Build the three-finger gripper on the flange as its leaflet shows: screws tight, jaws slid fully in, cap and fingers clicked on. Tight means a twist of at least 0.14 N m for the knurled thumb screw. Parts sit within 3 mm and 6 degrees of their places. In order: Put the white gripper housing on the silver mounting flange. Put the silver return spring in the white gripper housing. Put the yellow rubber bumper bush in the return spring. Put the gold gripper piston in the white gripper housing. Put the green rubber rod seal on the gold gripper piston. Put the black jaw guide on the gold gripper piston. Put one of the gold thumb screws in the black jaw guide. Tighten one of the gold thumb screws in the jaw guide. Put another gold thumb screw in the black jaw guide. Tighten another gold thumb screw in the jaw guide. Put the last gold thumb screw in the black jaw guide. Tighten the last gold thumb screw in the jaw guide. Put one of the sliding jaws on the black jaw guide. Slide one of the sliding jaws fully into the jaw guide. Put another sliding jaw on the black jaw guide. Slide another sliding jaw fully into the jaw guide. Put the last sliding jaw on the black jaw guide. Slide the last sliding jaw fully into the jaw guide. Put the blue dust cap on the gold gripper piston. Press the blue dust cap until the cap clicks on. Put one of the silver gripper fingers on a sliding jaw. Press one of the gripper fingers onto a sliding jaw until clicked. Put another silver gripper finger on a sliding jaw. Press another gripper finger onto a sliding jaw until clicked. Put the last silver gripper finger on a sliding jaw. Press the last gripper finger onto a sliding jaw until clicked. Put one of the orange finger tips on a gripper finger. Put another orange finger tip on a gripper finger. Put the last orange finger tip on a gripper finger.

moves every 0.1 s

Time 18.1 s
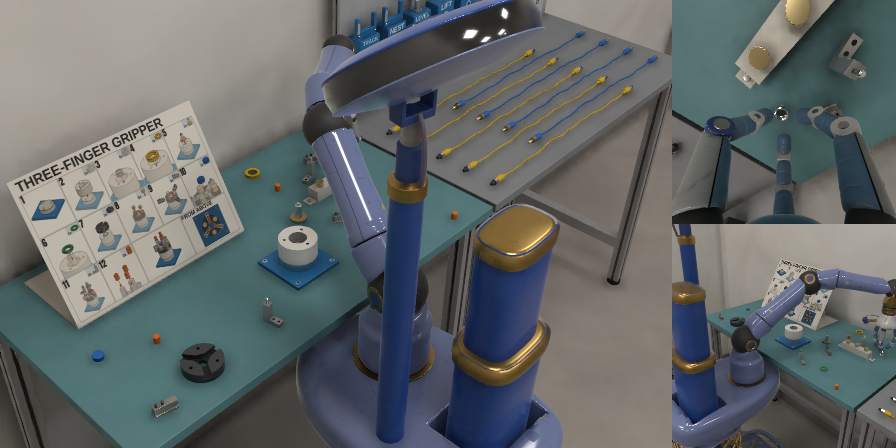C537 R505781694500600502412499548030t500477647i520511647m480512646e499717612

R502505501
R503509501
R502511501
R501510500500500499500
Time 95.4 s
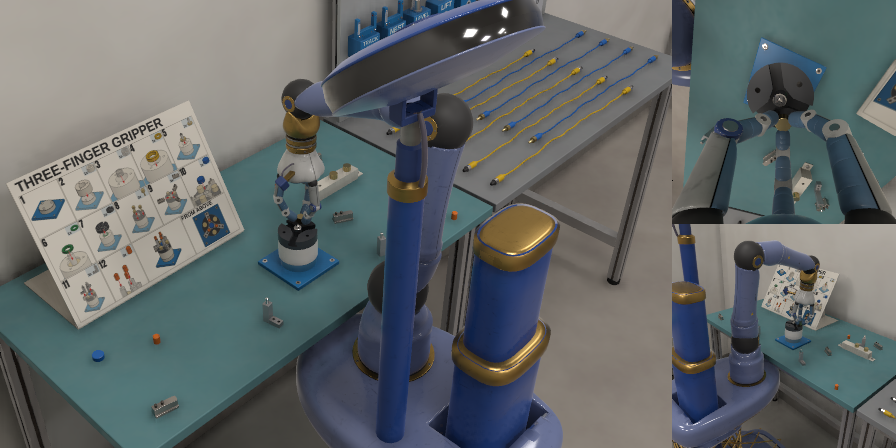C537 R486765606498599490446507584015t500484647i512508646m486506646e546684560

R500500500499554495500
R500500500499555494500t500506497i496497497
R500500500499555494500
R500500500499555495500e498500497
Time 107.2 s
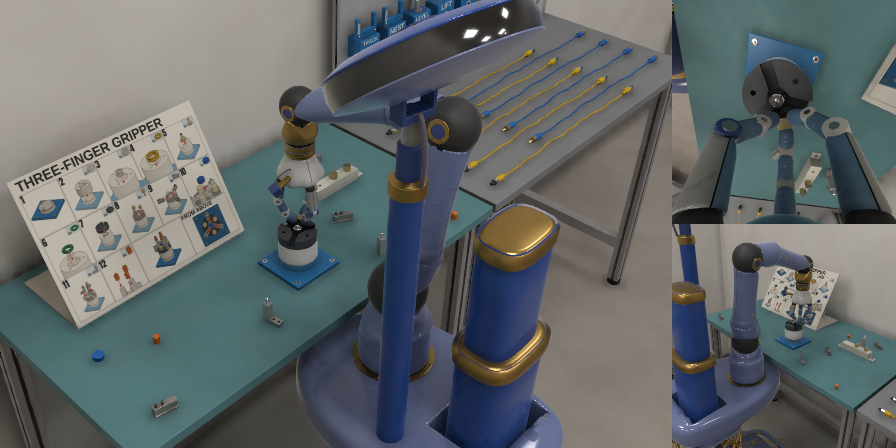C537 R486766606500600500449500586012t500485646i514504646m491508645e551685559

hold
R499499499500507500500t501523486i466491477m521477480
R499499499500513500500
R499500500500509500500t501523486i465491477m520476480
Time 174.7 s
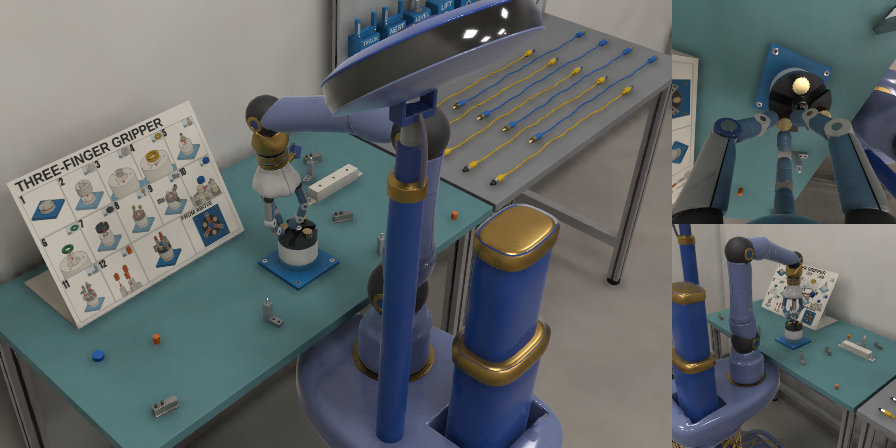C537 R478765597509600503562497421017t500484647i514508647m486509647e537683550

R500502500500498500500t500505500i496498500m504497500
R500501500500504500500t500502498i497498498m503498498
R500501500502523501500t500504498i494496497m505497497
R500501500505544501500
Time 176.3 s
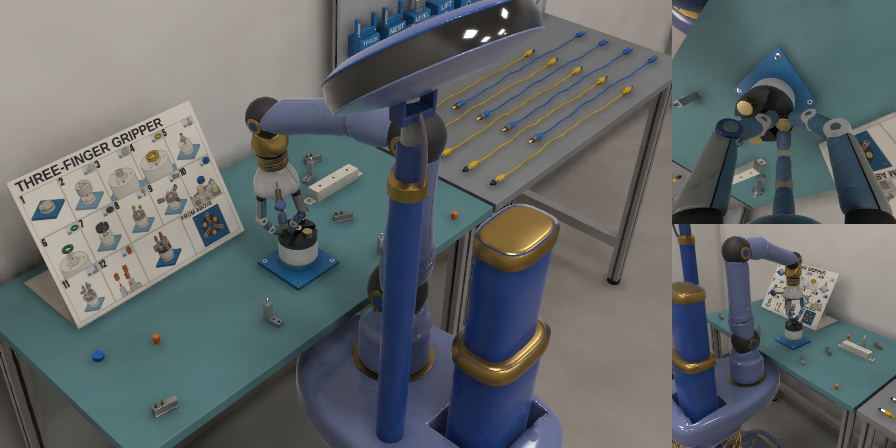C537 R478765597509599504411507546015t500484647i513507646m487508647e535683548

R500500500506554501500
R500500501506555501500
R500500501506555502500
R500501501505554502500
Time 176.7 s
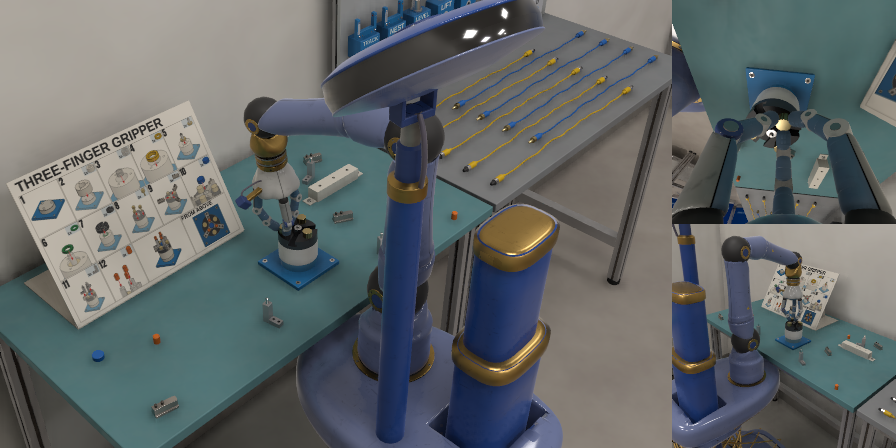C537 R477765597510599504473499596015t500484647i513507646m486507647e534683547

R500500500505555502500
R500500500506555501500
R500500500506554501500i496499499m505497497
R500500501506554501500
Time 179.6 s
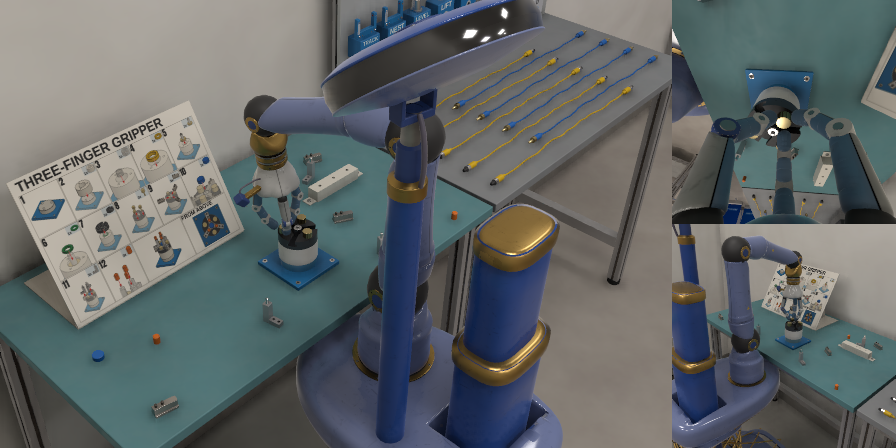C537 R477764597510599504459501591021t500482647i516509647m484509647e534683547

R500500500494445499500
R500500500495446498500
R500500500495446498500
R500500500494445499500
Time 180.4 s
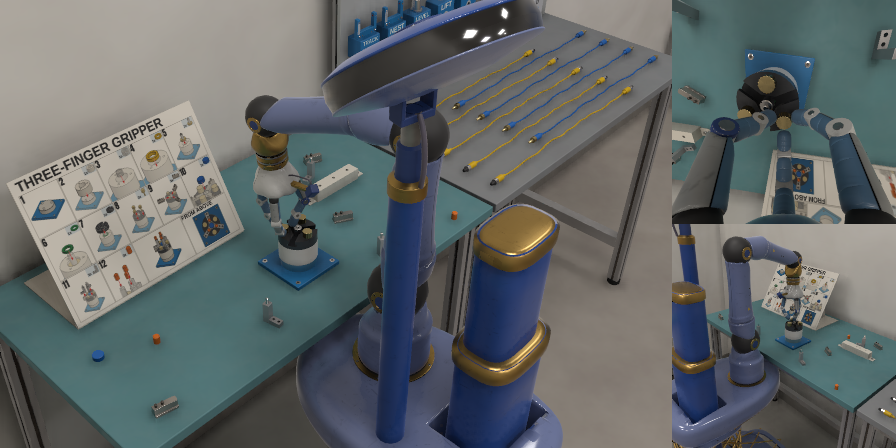C537 R477764597509600504409510461021t500481647i516509647m484509647e536683549

R500499500494446499500
R500499500495445499500
R500500500495446499500
R500500500495445498500
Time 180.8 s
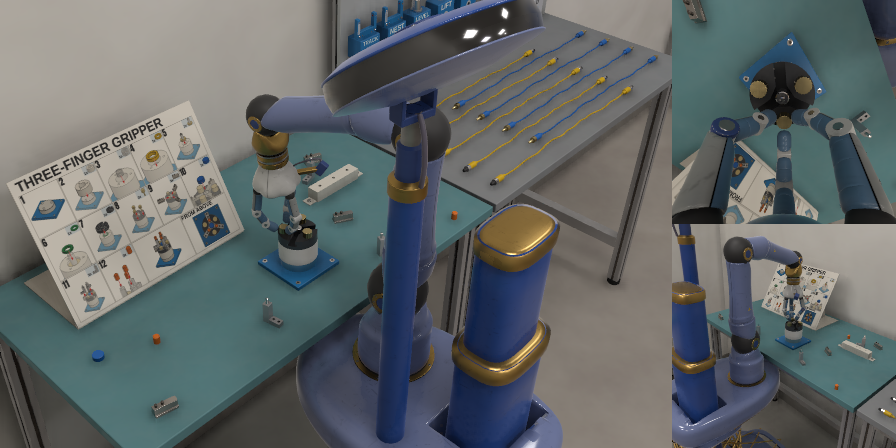C537 R477764597509600503477505403021t500481647i516509647m484509647e537683550

R500500500495445498500
R501500500494445499500
R500500500494450499500t500504500i496498500m503498500
R500501500497469499500t500506500i494497500m505497500
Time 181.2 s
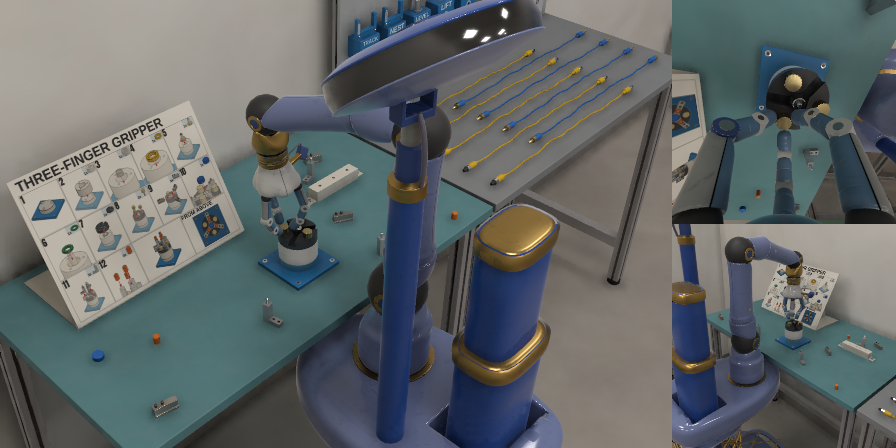C537 R477764597509600502554497416020t500482647i516509647m485509647e537683551

R500503500499489500500
Rt500502499i498499499m501499499
R500502500501504500500t500504498i494496496m505497497
R500501500503523500500t500505497i492495495m507496496
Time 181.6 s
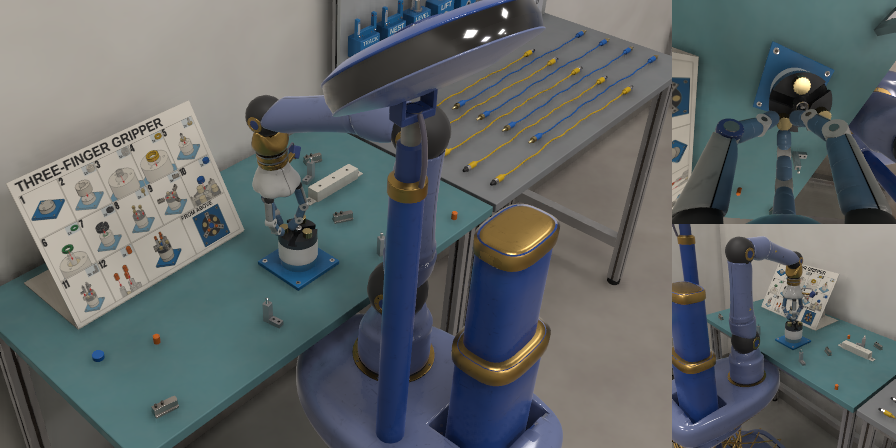C537 R477765597509600503560497420015t500485647i514508647m487508647e537683551

R500501500504544501500
R500501500505553502500i493496497m506496497
R500500500506555502500
R500500500506555501500
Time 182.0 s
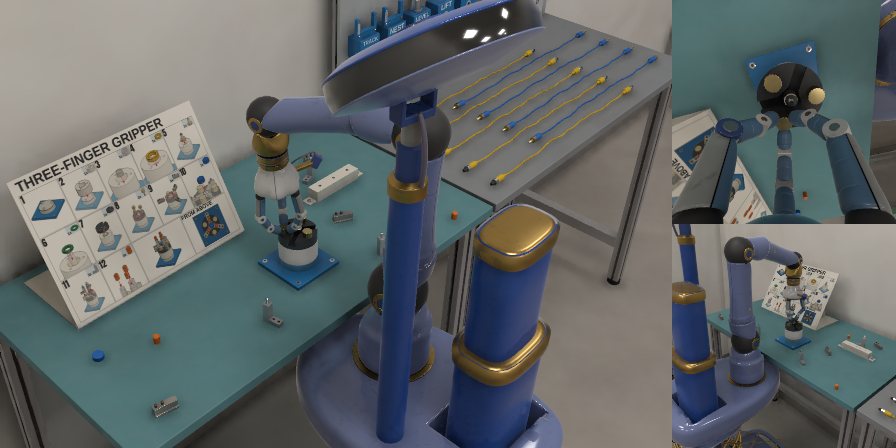C537 R477765597508600503493504400014t500485647i514507647m488508646e537683550

R500501500505555501500
R500501500505555501500
R500500500506555501500
R500500500506555501500i492498497m505496498
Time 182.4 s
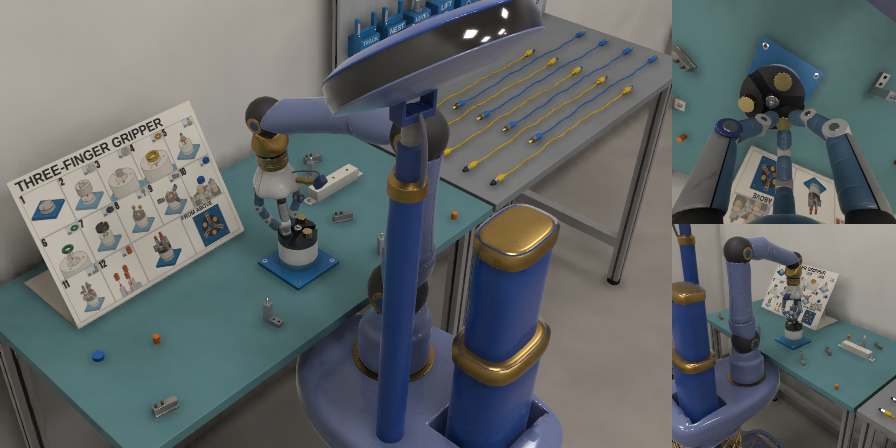C537 R477765597509599504422510438014t500484647i514507647m488508646e536683549

R500501500506555502500
R500501501505554502500
R500500501505555502500
R500500501506555501500
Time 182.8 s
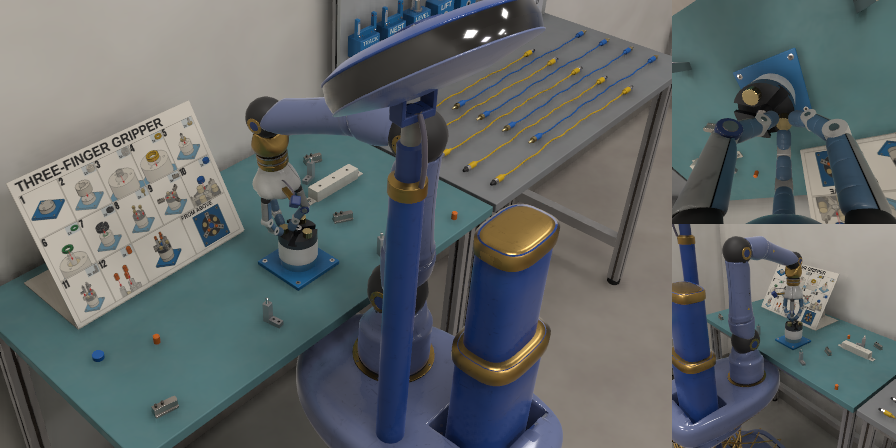C537 R477765597509600504402508516014t500484647i513507647m487507647e536683548

R500501500506555501500
R500501500506555501500
R500500501505554502500
R500500501505555502500
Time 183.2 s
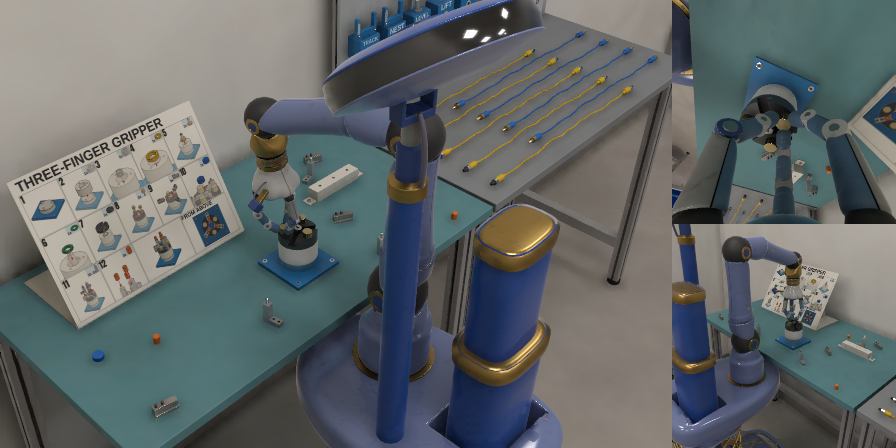C537 R477765597510599504445502584014t500484647i513507647m487507647e535683548

R500501500506555501500
R500501500506555501500e495500496
R500500500506555502500i494498498m507496496
R500500500506555502500
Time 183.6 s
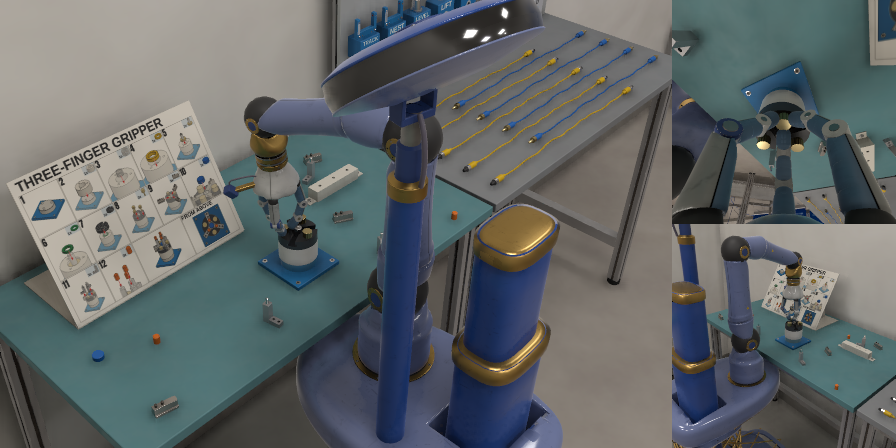C537 R477765597510599504525494597014t500485646i513508647m486507647e533683546

R500501501505554501500
R500500501505555501500
R500500500506555501500
R500500500506554501500
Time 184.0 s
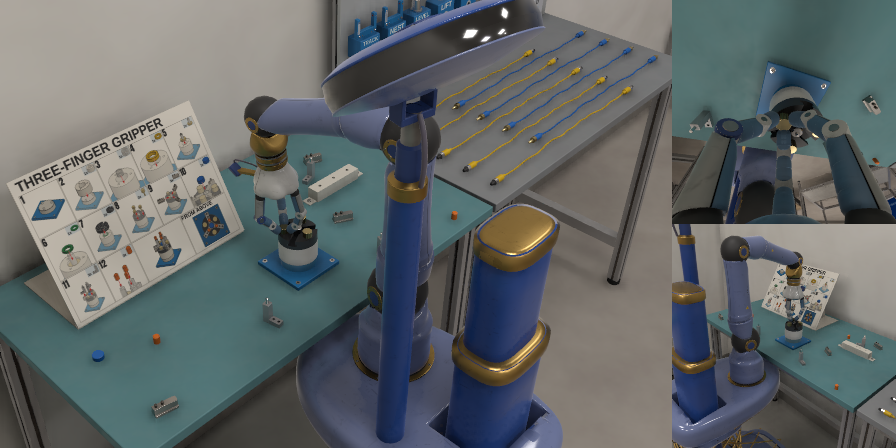C537 R477765597510599503588490547015t500485646i513508647m486508647e532683546

R500500500506554501500
R500500500506555502500
R500500500505551502500i494496496
R500500500503532501500
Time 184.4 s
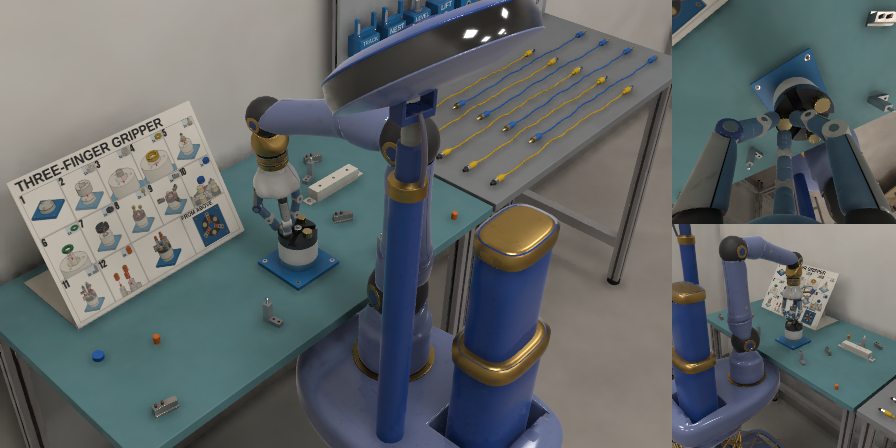C537 R478765597509600503595492469014t500485646i513508647m487508647e532683544

R500500500501512500500
Rt500503499i494497497m505496497
hold
Rt500502499i496498498m503497498
R500499500t500501500i499499500m501499500
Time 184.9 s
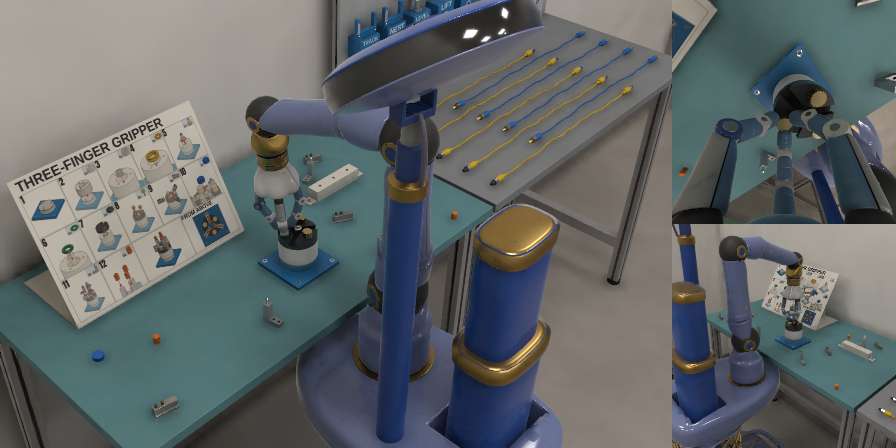C537 R478765597509600503591493460015t500485646i514508647m487508647e532683544

R500498500500496499500t500499500i501500500m499500500
R500497500498477499500t500499500i501501500m499501500
R500498500496457499500t500498499i502501499m499501499
R500499501495447499500m499501500
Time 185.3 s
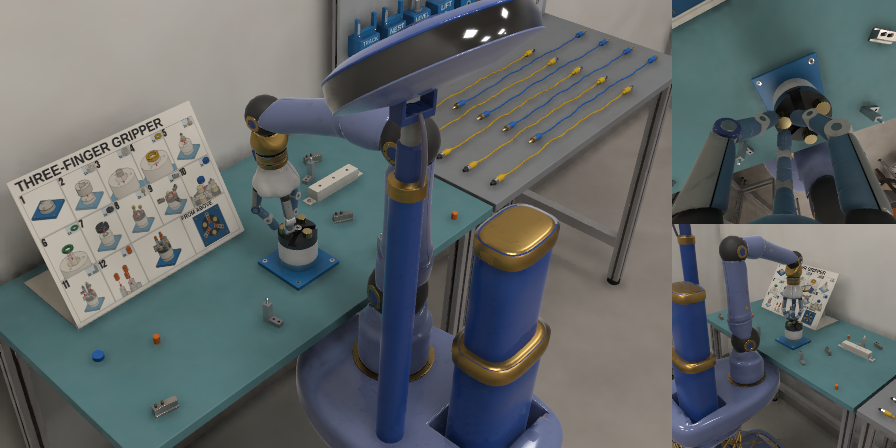C537 R477764597510599503599490502018t500483646i515509647m486509647e532683545

R500499501494445498500
R500500500494445498500t500499500i501501500m499500500
R500500500494446499500m499500500
R500500500494446499500t500499501
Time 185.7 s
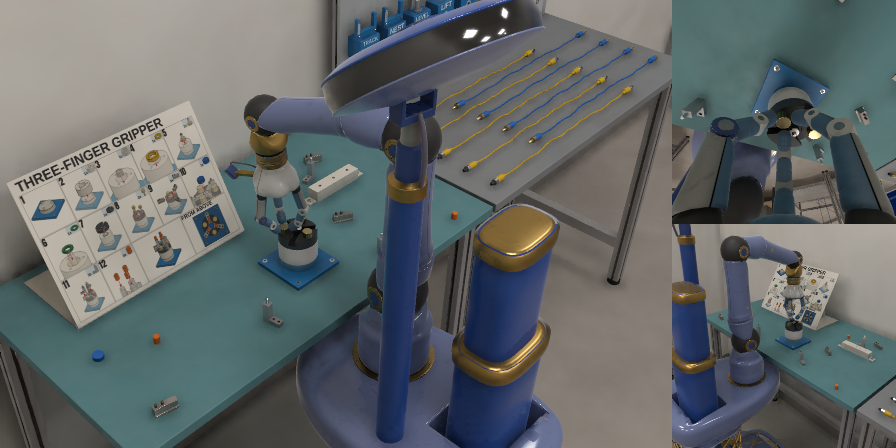C537 R477764597510599503565491575021t500482646i516509647m485509647e533683546

R500500500495446499500
R500500500495445499500
R500500500494445498500
R500500500494445498500
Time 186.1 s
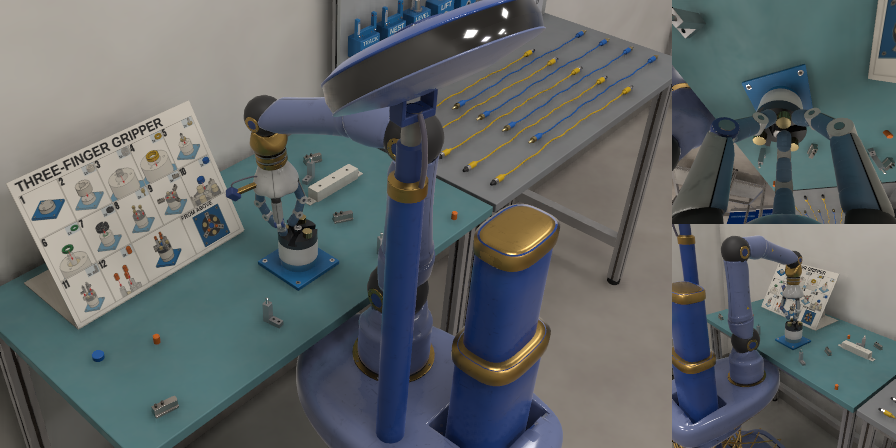C537 R477764597510599504489497599022t500481647i516510647m484509647e534683547

R500500500494446499500
R501499500495445499500
R500500500495445498500
R500500500494445498500
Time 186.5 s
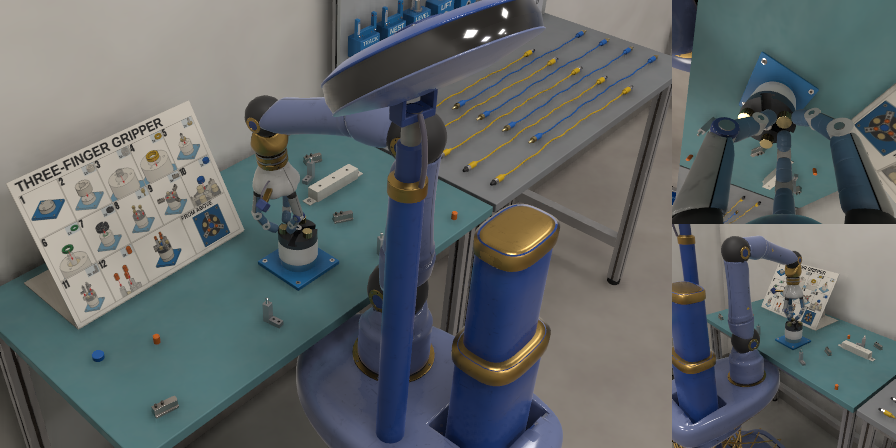C537 R477764597510599504420505559022t500481647i516510647m484509647e535683547

R500500500494446498500
R500500500494445499500
R500500500495445499500
R500500500495446498500
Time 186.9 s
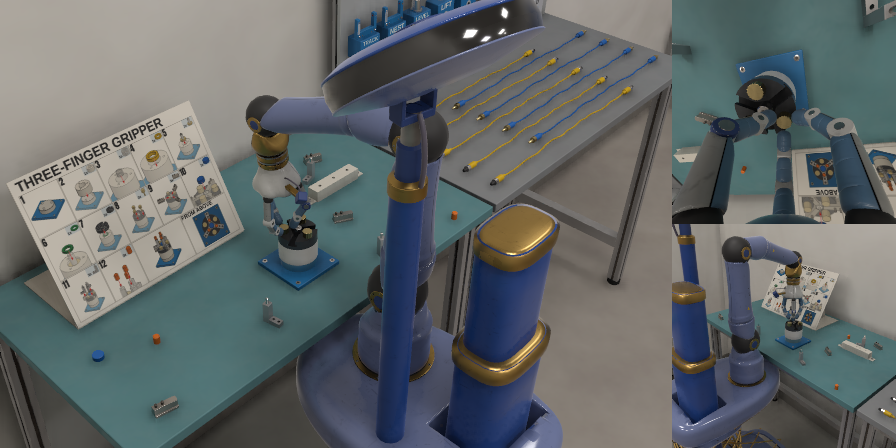C537 R477764597509600504402509481022t500481647i516510647m484509647e536683548

R500499500495445498500
R500499500494445499500
R500500500494445499500
R500500500495446498500
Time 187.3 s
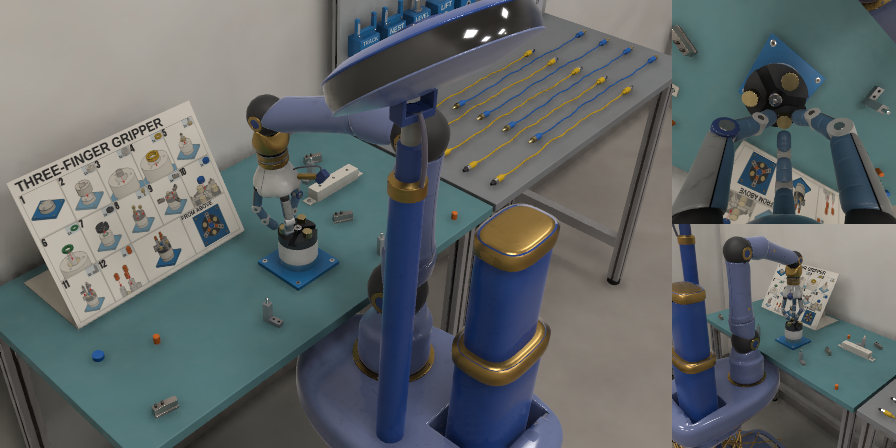C537 R477764597509600503448507415022t500481647i516510647m484509647e536683549

R500500500495446498500
R500500500494445499500
R500500500494445499500
R500500500495445499500
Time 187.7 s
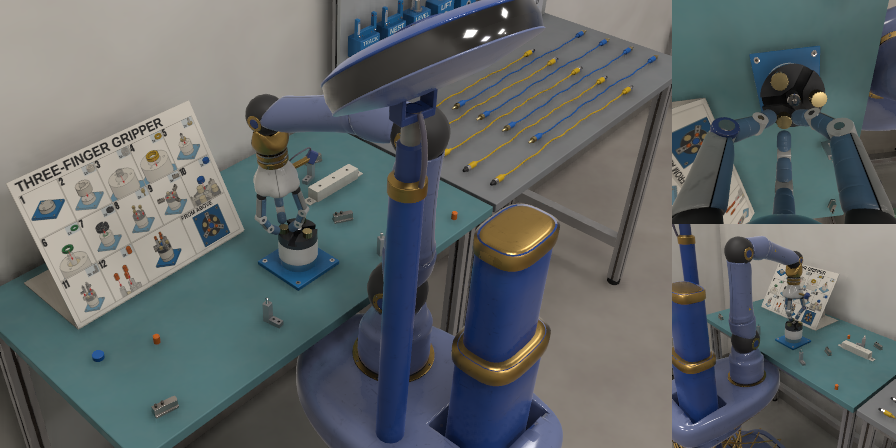C537 R477764597509600503528500404022t500481647i516510647m484509647e537683550

R500500500495449499500t500503500i498499500m503498500
R500501500497468499500t500506500i496497500m505497500
R500503501
Rt500506500i495497500
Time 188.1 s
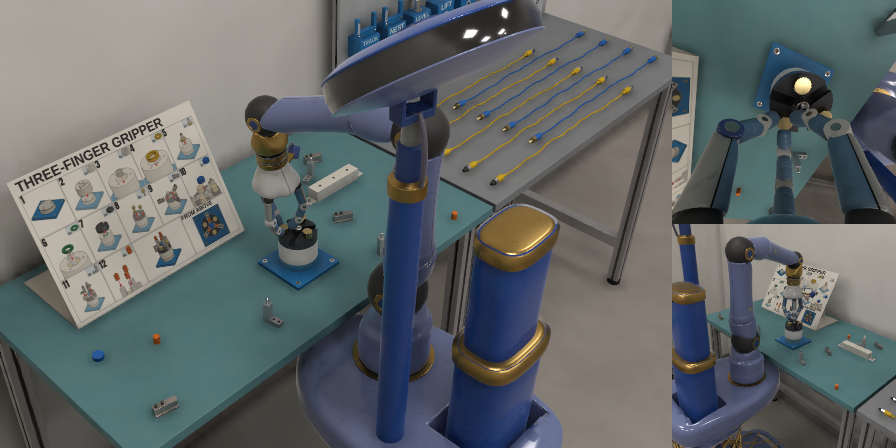C537 R477765597509600503562496422015t500485647i514508647m487508648e537683551

R501501500500504500500t500503499i497498499m504498498
R501501500502522501500t500505497i494496497m508495496
R500501500505543501500i494497496
R500501500506553501500
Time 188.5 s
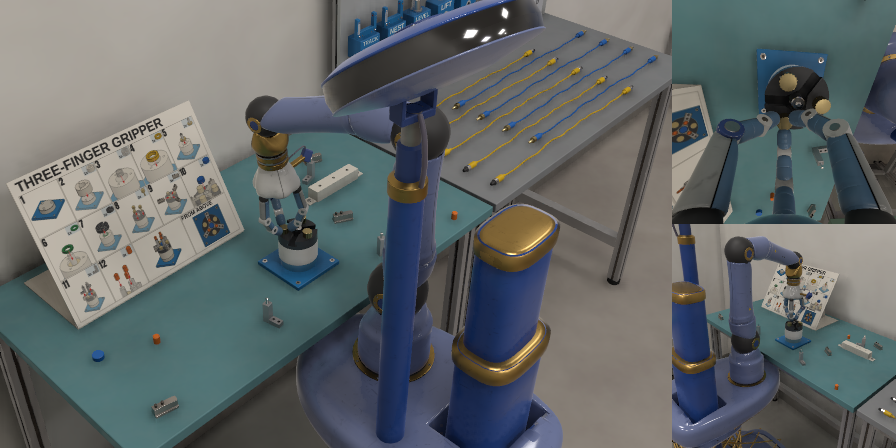C537 R477765597509600503525501403014t500486647i514507647m487508647e537683550

R500501500505554501500m506496496
R500501500505554502500
R500501500506554502500
R500500500506554501500
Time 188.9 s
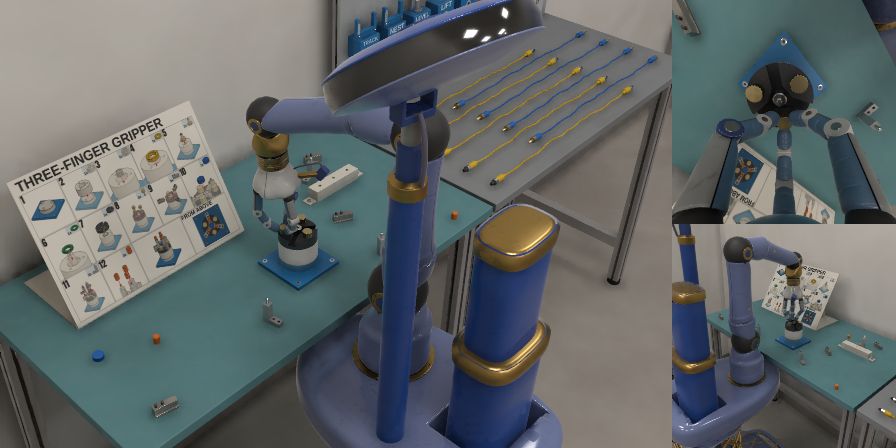C537 R477765597509600504456507411014t500485647i514507646m488508646e536683549

R500500500505554501500
R500500500505553502500
R500500500505553502500i494499498
R500500500505554501500
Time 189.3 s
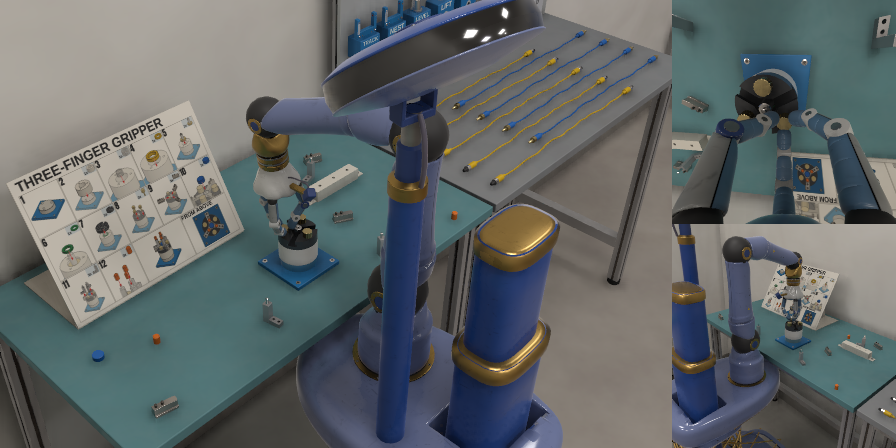C537 R478765597509600504402510480014t500485647i514507646m487507646e536683548

R499500500506554501500
R499501500506554501500
R500501500505554502500
R500500500505554502500
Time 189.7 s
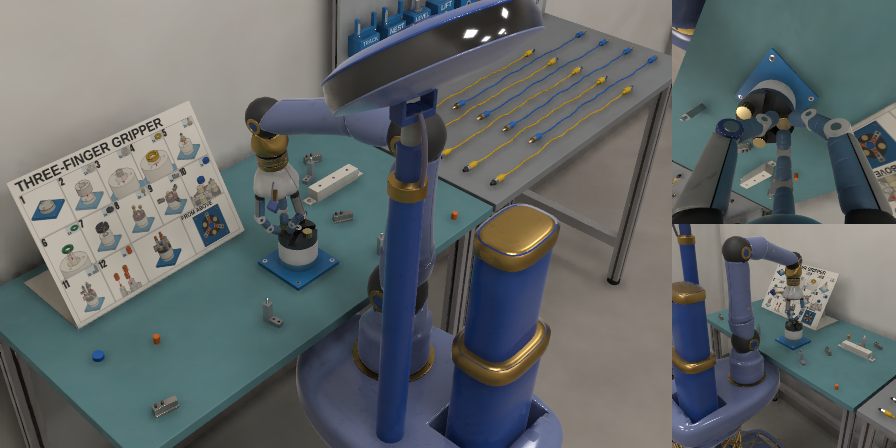C537 R478765597510599504419506558014t500485647i514507646m487507646e535683548

R500500500506553501500
R499500500506553501500i494500498m505496497
R499500501506554502500
R500501501505554502500
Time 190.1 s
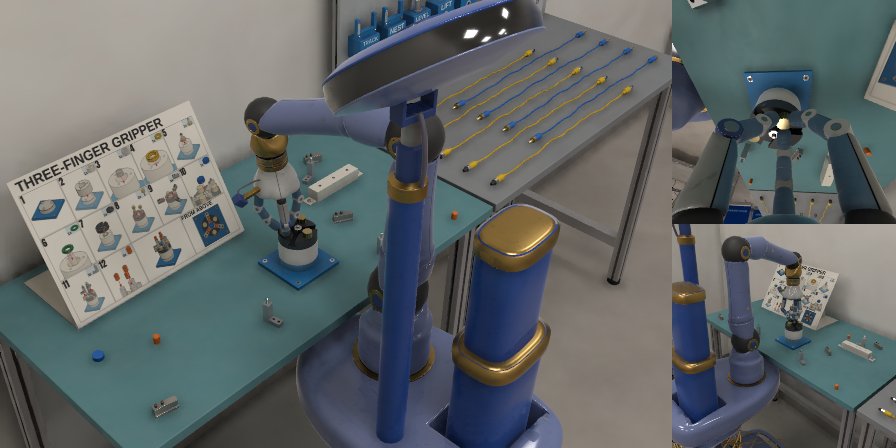C537 R478765597510599504485497599015t500485647i514507646m487508646e534683547

R500501500505550501500
R500500501503531501500t500506497m505493497
R500500500501511501500
hold
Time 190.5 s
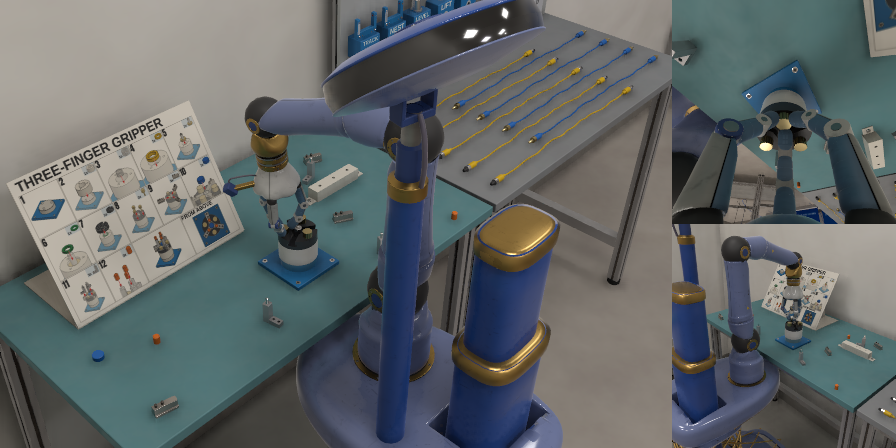C537 R478765597510599503523494597014t500485647i513508646m488509646e534683547

Ri495499499m503492498
Rt500505498i496499499m503495498
Rt500502499i499500499m501498499
Rt500499500i500500499m500501500
Rt500499500i501501500m499501500
Rt500498500i502501500m498501500
Rt500498500
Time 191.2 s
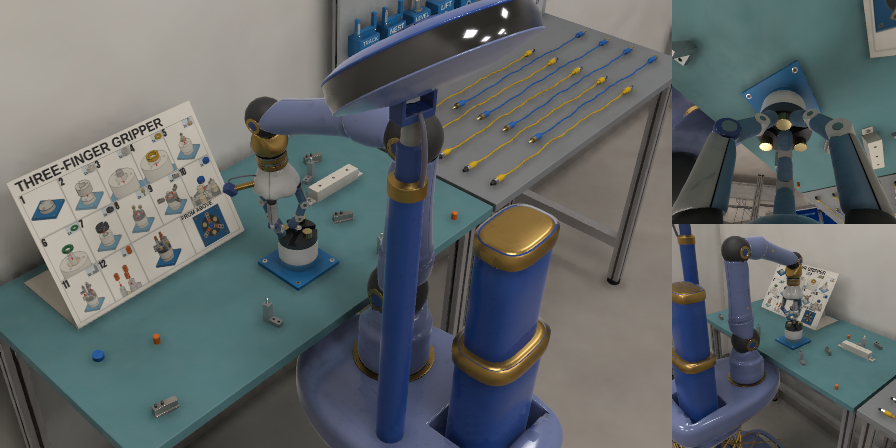C537 R478765597510599503523494597019t500482647i515509646m486510647e534683547

hold
Rt500498500
Rm499500500
R501497501499500505500m498500500
R501494501498497510500
R501496500497479508500
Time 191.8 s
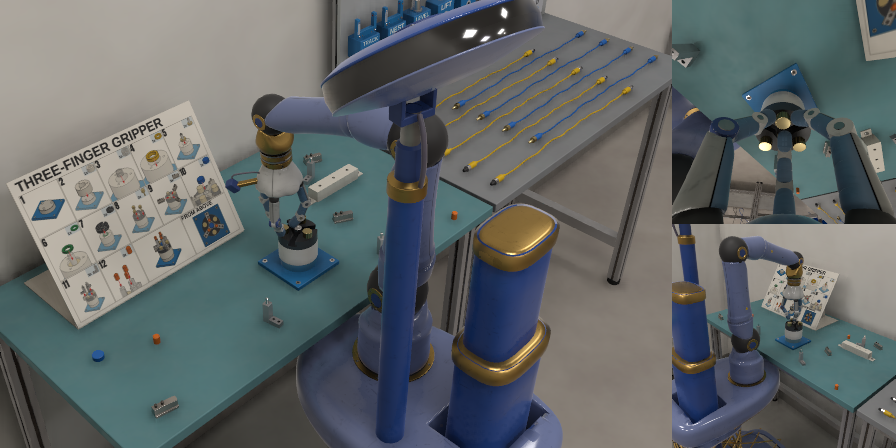C537 R478764597503600502521497598022t500480647i516509646m484510647e536683545

R500499500498460503500i501501501
R500500500500451500500
R500500500500449500500
R500500500500449500500
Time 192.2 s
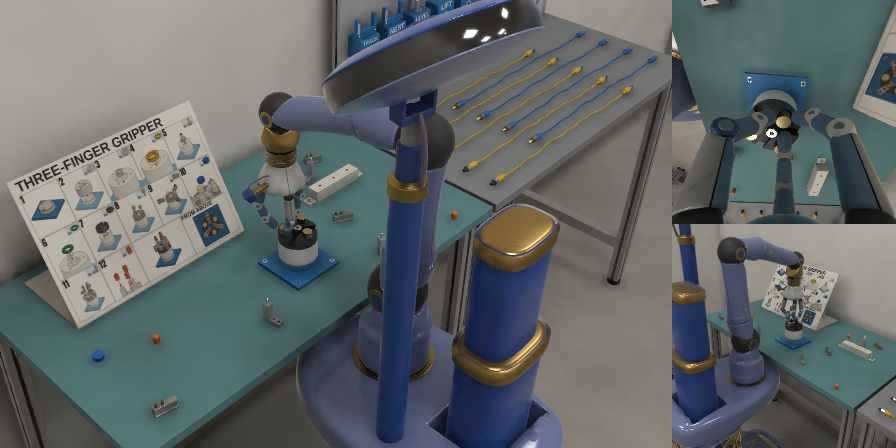C537 R478764597500600501456499590023t500480647i517510647m484510647e538683545

R500500501500449500500
R500499500500450500500
R500500500500453500500
R500503500500470500500
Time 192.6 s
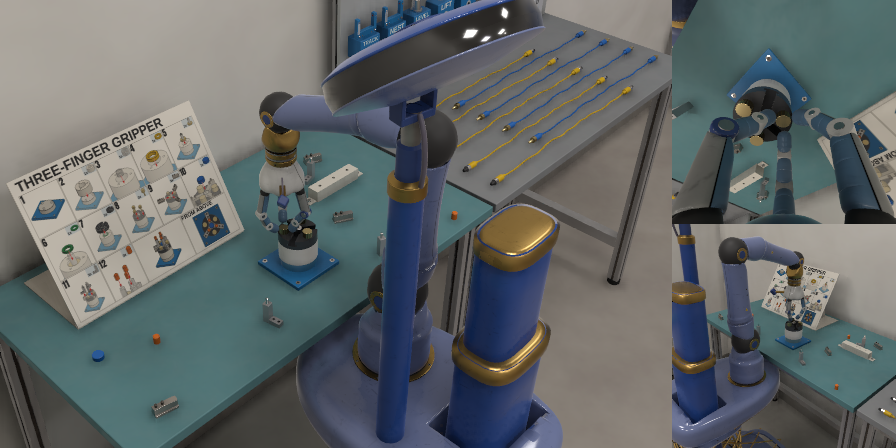C537 R478764597499600501407499536023t500480647i517510647m484510647e539683546

R500506500t500504500i497498500m502498500
R500505500500499500500t500506500i495497500m504497500
Rt500506500m504497500
Rt500501499i495497499m504497500
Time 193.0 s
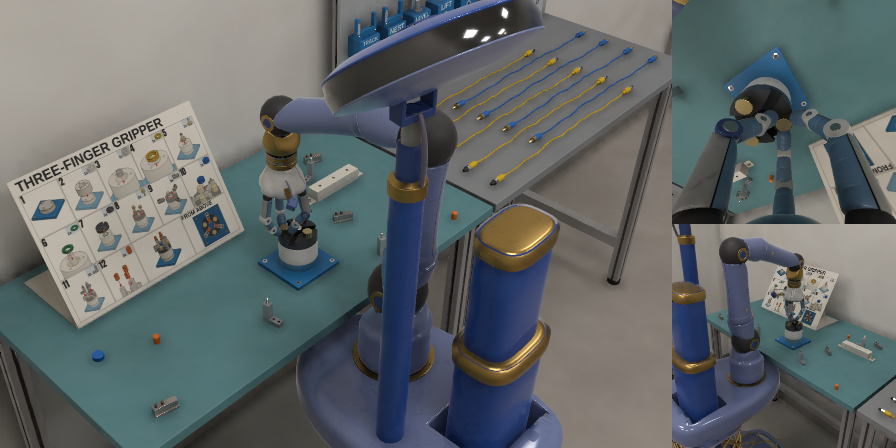C537 R478766597499600501404499527016t500484648i514508648m486508647e539683546

Rt500502499i498499499m501499500
Rt500512494i486492492m512493493
R500500500t500522489i476486483m523487484
Rt500528484i469482475m530483476
R500499500500502500500
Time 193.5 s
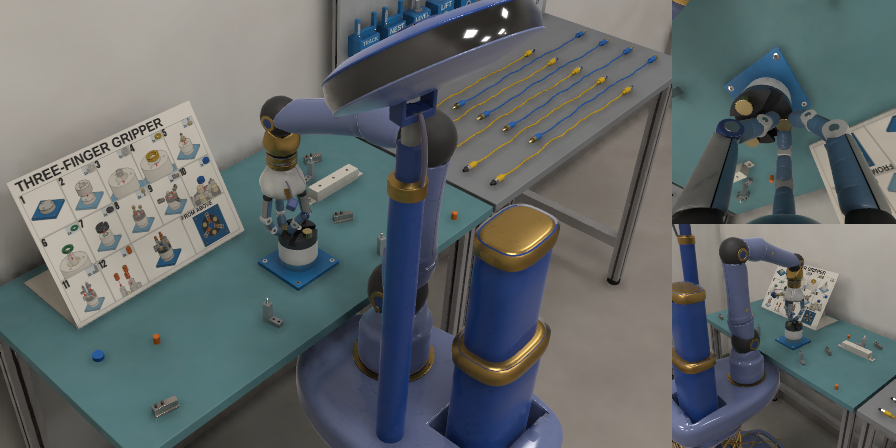C537 R478766597499600501404499527012t500486647i512507646m489507646e539683546

R499499500500511500500t500526484
R499499500500522500500
R499499500500527500500
R499499500500528500500
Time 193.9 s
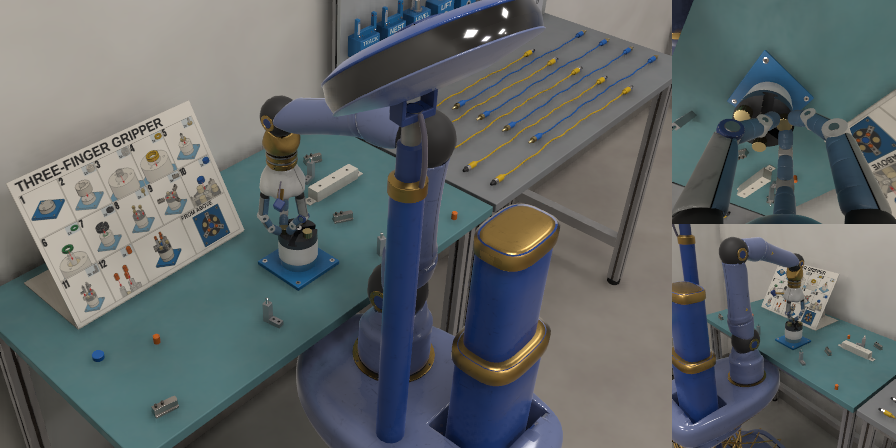C537 R478766597500600501417499556012t500486647i514506647m490509646e539683546

R499499500500529500500i468484476m526481478
R499499500501527500500
R499499500501517500500i466487476m524478478
hold
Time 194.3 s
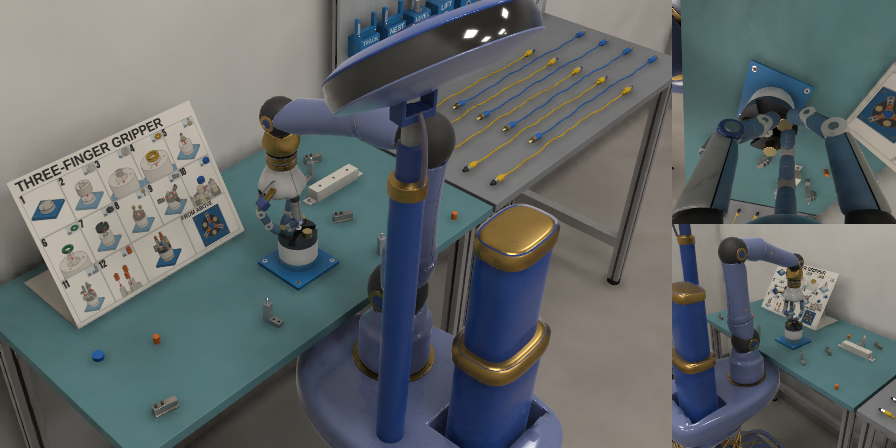C537 R478766597500600502437499578013t500486647i515504646m492511646e538683545

hold
R499499500500508500500i465489476m522476478
R499499500500514500500
R499499500500517500500t501525484i465489475m522475478
